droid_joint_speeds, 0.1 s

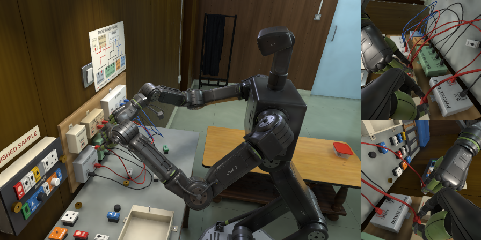R joints 71 -2 -54 67 44 -58 -46, 649 128 248, 72 -3 -69, 5 100 1, 1, tips 16 36 124, 16 59 126, 6 45 63, -10 43 56, -22 42 51. L joints 50 29 -14 85 64 -74 -85, 649 232 235, 74 3 -67, -6 100 -1, 2, tips 15 -35 124, 16 -59 125, 7 -45 63, -10 -43 56, -22 -42 51. Torso joints 420. Base. Camera 241 997 794, 13 -88 -46, -98 -17 5

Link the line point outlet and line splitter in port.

[0.34, -0.16, -0.26, -0.85, 0.78, 0.45, -0.63, 1.00, 0.000, 0.000, 0.000, 0.000, 0.000, 0.000, 0.000, 0.000, 0.000, 0.000, 0.000, 0.000, 0.000, 0.000, 0.000, 0.33, -0.18, -0.05, -0.63, 0.12, 0.02, -0.37, 1.00, 0.000, 0.000, 0.000, 0.000, 0.000, 0.000, 0.000, 0.000, 0.000, 0.000, 0.000, 0.000, 0.000, 0.000, 0.000, -0.018, 0.000, 0.000, 0.00]
